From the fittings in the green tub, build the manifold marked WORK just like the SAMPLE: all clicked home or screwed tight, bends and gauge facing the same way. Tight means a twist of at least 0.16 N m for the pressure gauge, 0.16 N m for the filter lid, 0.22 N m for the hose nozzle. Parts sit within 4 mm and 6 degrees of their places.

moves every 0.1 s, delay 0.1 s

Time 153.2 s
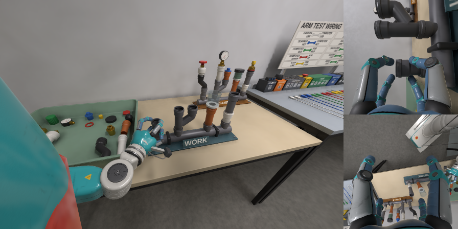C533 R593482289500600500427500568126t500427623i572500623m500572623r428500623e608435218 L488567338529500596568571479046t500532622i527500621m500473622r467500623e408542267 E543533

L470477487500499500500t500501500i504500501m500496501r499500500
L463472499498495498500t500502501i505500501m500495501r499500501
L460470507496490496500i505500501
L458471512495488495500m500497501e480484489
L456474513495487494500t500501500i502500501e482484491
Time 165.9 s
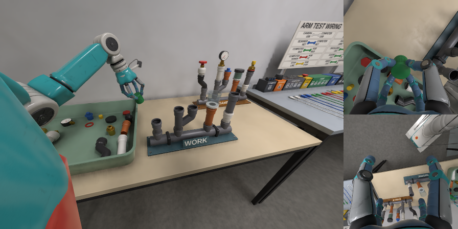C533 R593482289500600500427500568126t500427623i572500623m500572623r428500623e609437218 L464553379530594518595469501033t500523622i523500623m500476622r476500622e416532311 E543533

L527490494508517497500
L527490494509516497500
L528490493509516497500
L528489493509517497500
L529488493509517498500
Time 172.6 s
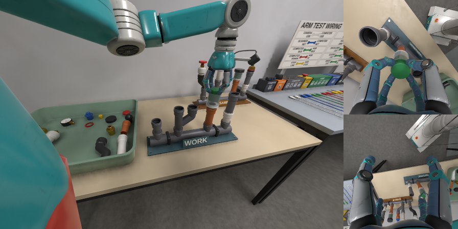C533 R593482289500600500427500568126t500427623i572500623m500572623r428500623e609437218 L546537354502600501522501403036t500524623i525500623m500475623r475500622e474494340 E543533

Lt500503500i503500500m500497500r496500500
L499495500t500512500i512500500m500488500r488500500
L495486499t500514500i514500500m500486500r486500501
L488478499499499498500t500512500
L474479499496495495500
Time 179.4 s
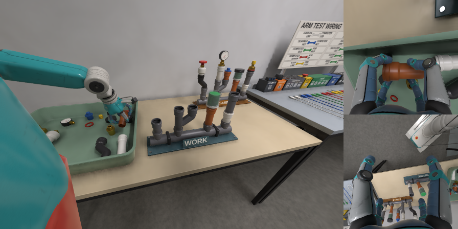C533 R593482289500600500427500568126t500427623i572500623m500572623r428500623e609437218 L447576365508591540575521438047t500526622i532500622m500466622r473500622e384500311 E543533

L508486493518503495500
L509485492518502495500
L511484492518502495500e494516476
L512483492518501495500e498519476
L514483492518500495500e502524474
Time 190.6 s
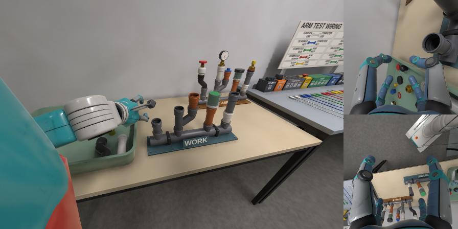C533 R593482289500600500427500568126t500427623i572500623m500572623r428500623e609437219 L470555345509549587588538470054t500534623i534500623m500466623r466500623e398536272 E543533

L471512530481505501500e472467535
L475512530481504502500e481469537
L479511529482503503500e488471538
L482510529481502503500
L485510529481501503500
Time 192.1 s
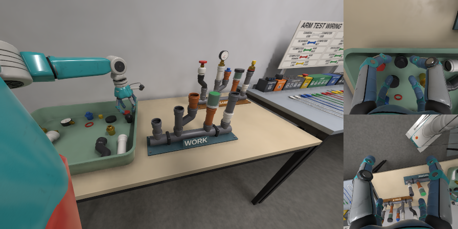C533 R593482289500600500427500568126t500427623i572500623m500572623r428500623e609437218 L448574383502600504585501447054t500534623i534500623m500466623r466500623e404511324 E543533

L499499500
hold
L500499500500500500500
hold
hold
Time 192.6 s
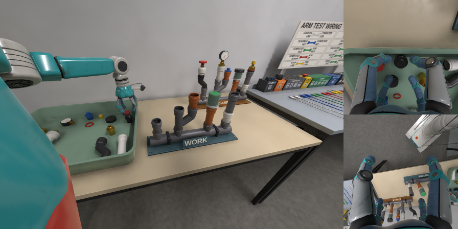C533 R593482289500600500427500568126t500427623i572500623m500572623r428500623e609437218 L448575384500600500585500447054t500534623i534500623m500466623r466500623e406511325 E543533

L498500499t500496500i495500500m500505500r504500500
L497503499t500495500i494500500r505500500
L497505499t500495500i494500500m500505500r505500500
L497505498t500495500i494500500m500506500r505500500
L497505498500501500500t500496500m500505500r505500500
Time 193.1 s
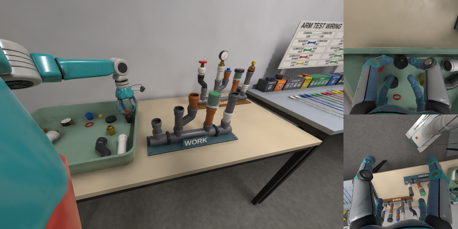C533 R593482289500600500427500568126t500427623i572500623m500572623r428500623e609437218 L447577384500600500585500447045t500529623i529500624m500470623r470500623e406512325 E543533

L497504498t500499500i497500499m500502499r501500500
L497504499t500493498i489500496m500510496r510500497
L497505499t500499500i499500500m500501500r502500500
L498510499t500496498i494500498m500507498r507500498
L499514499t500502501i504500502m500497502r498500502
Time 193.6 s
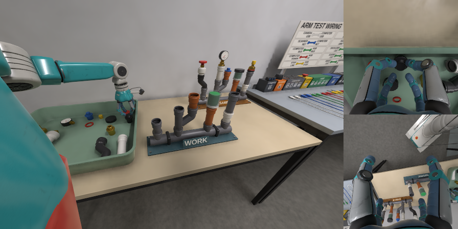C533 R593482289500600500427500568126t500427623i572500623m500572623r428500623e609437218 L446580383500600500585500447031t500522622i520500622m500478621r477500622e406513324 E543533

L500509499t500502501i504500501r498500501
L499502500
hold
hold
Lt500496500i496500500m500504500r504500500
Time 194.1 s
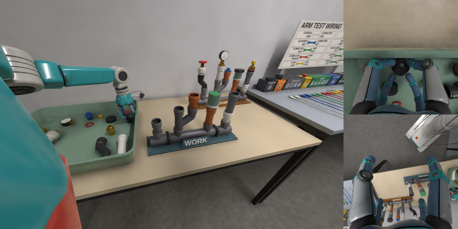C533 R593482289500600500427500568126t500427623i572500623m500572623r428500623e609437218 L445585383500600500585500447035t500524623i525500623m500476623r476500623e408515323 E543533

Lt500495500i495500500m500505500r505500500
Lt500495500i495500500m500505500r505500500
Lt500495500i495500500m500506500r505500500
Lt500495500i495500500m500506500r505500500
Lt500495500i495500500m500506500r505500500
Lt500500499i495500500m500501499r501500500
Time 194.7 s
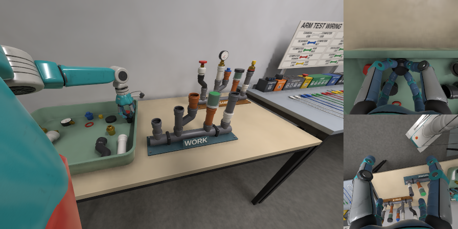C533 R593482289500600500427500568126t500427623i572500623m500572623r428500623e609437218 L445585383500600500585500447022t500517624i518500623m500482624r482500624e408515323 E543533

Lt500494497i492500496m500510495r509500496
Lt500485492i480500488m500523487r522500488
L500499499t500478487i471500480m500531479r530500479
Lt500483490i477500485m500526484r525500484
Li477500486r524500485
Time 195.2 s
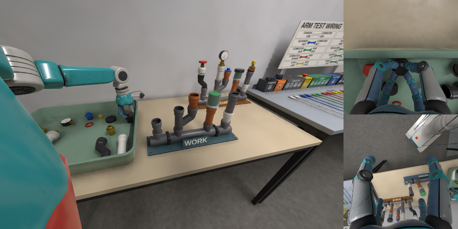C533 R593482289500600500427500568126t500427623i572500623m500572623r428500623e609437218 L446585383500600500585500447018t500516623i516500623m500484623r484500623e408515323 E543533

hold
L500496500
L500483500
L501469500500501500500
L509460501500504498500
L519457503499507495500
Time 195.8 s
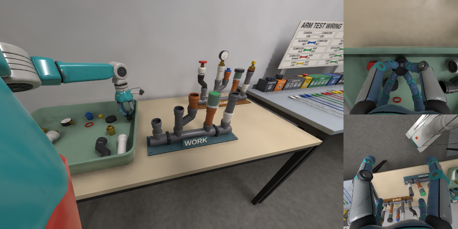C533 R593482289500600500427500568126t500427623i572500623m500572623r428500623e609437218 L446579383500600500584500446019t500516623i516500623m500484623r484500623e406512324 E543533

L531459504499509494500
L540464504499509495500e516490516
L546467503500508495500t500482490i475500484m500526483r525500484
L546470501500507496500m500527483r526500484
L547472499500506497500t500481489i474500483m500528482r526500483
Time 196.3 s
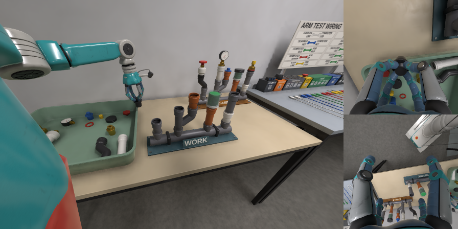C533 R593482289500600500427500568126t500427623i572500623m500572623r428500623e609437218 L463559385509600499575492434019t500516623i516500623m500484623r484500623e411506331 E543533

L547473498500506497500r527500483
L548474497500506497500i473500482m500529481r528500482
L549475496500506498500t500480488r528500481
L549476494501506499500i472500481m500530480
L549477492501505499500i472500480r529500480
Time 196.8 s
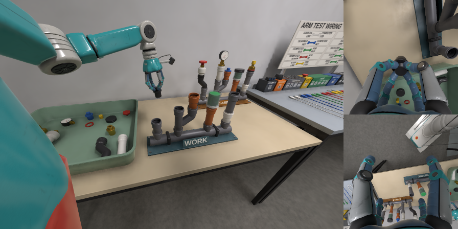C533 R593482289500600500427500568126t500427623i572500623m500572623r428500623e609437218 L490545384514599497566489426018t500516623i516500623m500484623r484500623e429505339 E543533

L549478491501505499500t500479487i471500480m500531479
L549478490501505500500i471500479m500531478r530500479
L550480488501504500500
L550481487501504500500
L550482485501504501500
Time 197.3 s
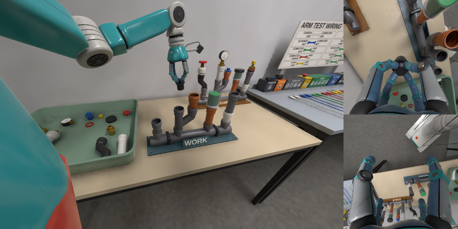C533 R593482289500600500427500568126t500427623i572500623m500572623r428500623e609437218 L517534379514599497559490420018t500516623i515500622m500484623r484500623e451501343 E543533

L549483484501504501500
L550485482501504502500
L550486482502504502500
L549488480502504502500
L547490479501504503500
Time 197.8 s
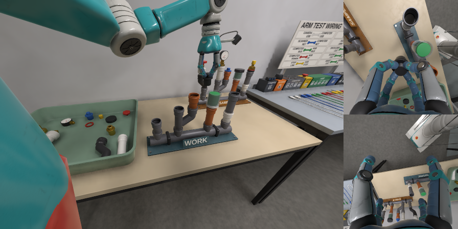C533 R593482289500600500427500568126t500427623i572500623m500572623r428500623e609437218 L547526370510599498552493415018t500516623i515500622m500484623r484500623e481490338 E543533

L543492479501504504500
L538496481502503504500
L527502485502502504500
L517505490501502504500
L508504495
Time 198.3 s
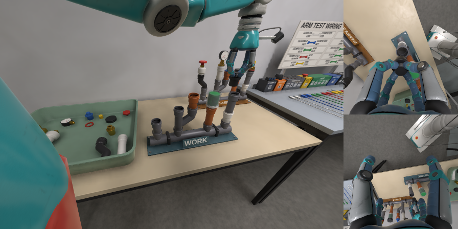C533 R593482289500600500427500568126t500427623i572500623m500572623r428500623e609437218 L566525361503600500548499412018t500516623i515500622m500484623r484500623e500481329 E543533

L502501498501501501500
hold
L499498499500500500500
hold
hold
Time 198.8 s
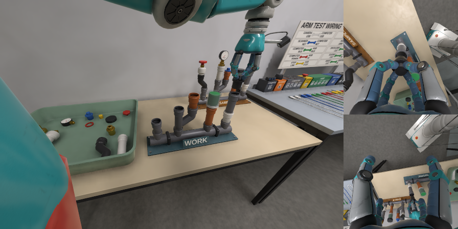C533 R593482289500600500427500568126t500427623i572500623m500572623r428500623e609437218 L568527359500600500547500411018t500516622i515500622m500484623r484500623e504478325 E543533

hold
L499499499
L499501499
L499503499501500499500
L499504498
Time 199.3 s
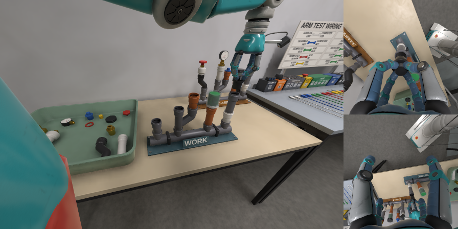C533 R593482289500600500427500568126t500427623i572500623m500572623r428500623e609437218 L568527359500600500547500412018t500516622i515500622m500484623r484500623e504479325 E543533

L498504499501500499500
L499504499501500499500
L499504498501500499500
L499503498
L499504499
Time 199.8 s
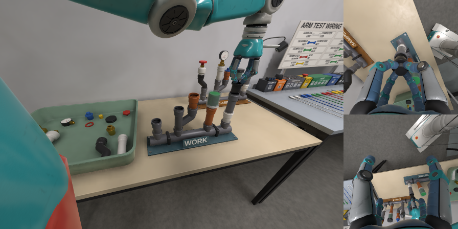C533 R593482289500600500427500568126t500427623i572500623m500572623r428500623e609437218 L568530359502600502547501412018t500516622i515500622m500484623r484500623e502483326 E543533

L499504500
L500504499
L500504499m499531479
L499504499
L499503499
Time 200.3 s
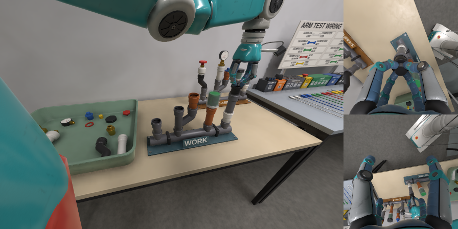C533 R593482289500600500427500568126t500427623i572500623m500572623r428500623e609437218 L568533359502600502547501412018t500516622i515500622m500484623r484500623e502484326 E543533

L499503500
L499504500
L499504499
L499504499
L499503499
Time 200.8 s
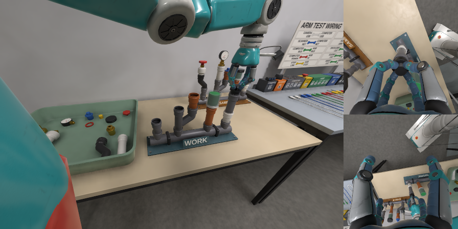C533 R593482289500600500427500568126t500427623i572500623m500572623r428500623e609437218 L568536359502600502547501412018t500516622i515500622m500484623r484500623e501486326 E543533

L499504499
L499504499
L499503499m499531479r530501479
L499503499t500478486i470501478m499532477r532501477
L499504499t500477485i469501477m499533476
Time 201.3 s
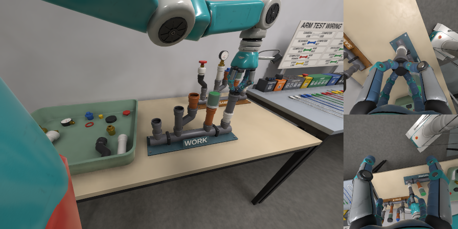C533 R593482289500600500427500568126t500427623i572500623m500572623r428500623e609437218 L568538359502600502547501412018t500516622i515500622m500484623r484500623e502486325 E543533

L499505499500500500500m499533477r532501477
L498506499t500478486i469501477m499533477r532501477
L498507499i469501477m499533477r532501477
L498508499i469501477m499533477
L498510499m499533477
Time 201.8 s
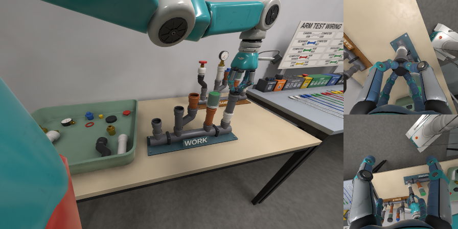C533 R593482289500600500427500568126t500427623i572500623m500572623r428500623e609437219 L568538359503600503546501411018t500515622i516500622m500484623r484500622e502486325 E543533

L498511499m499533477
R500499501 L500499500500500500500
L499499500
hold
hold
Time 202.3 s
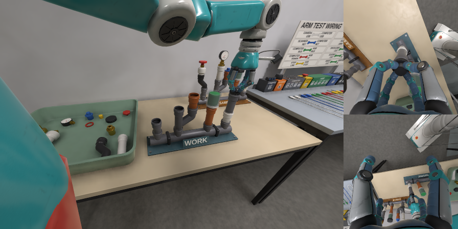C534 R593482289500600500427500568126t500427623i572500623m500572623r428500623e609437218 L568538359502600503546501411018t500515622i516500622m500484623r484500622e502486325 E543533

Lm500533475
hold
hold
L498499499
L498498499
hold
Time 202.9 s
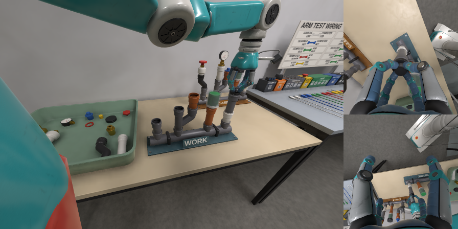C533 R593482289500600500427500568126t500427623i572500623m500572623r428500623e609437219 L568538359503600503546501411018t500515622i516500622m500484623r484500622e501487325 E543533

hold
Lt500479487i471500480m500531479r529500480
Lt500490495i486500493m500515492r514500493
Lt500501500i500500501m500500501r500500501
L498497499t500502500i501500500m500499500r498500500
Lt500503500i502500500m500498500r497500500
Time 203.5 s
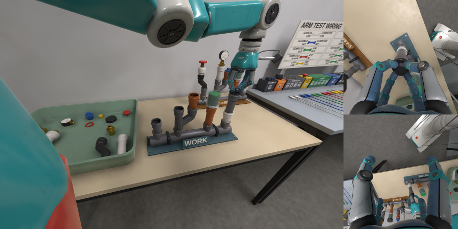C533 R593482289500600500427500568126t500427623i572500623m500572623r428500623e609437218 L568538359503600503546501411022t500518623i518500624m500482624r483500623e501487326 E543533

L499495499t500503500i503500499m500497499r497500499
L497484501t500510500i509500499m500489499r491500500
L494473505499499500500t500517500i519500498m500482499r483500500
L483473515499497499500t500519500i521500500m500479500r479500501
R499499499 L470479525499495498500i515500500
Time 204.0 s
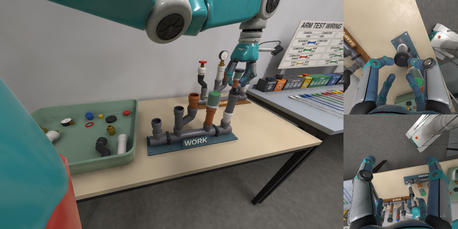C533 R593482289500600500427500568126t500427623i572500623m500572623r428500623e609437218 L566531361503600502547500412048t500531623i531500622m500470623r471500623e500485327 E543533

L459490530498492497500t500507500
L455497529497490496500i503500500
L453503524497489496500m500499500
L451506522497489497500
L450509519497489498500
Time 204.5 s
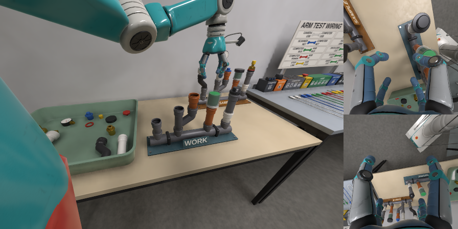C533 R593482289500600500427500568126t500427623i572500623m500572623r428500623e609437218 L543528376509600499561494421069t500541623i542500623m500459623r459500623e481491339 E543533

L450510517498489499500e456514509
L450512515498489499500
L449513513498489499500
L449514511498488500500
L449514510498488500500
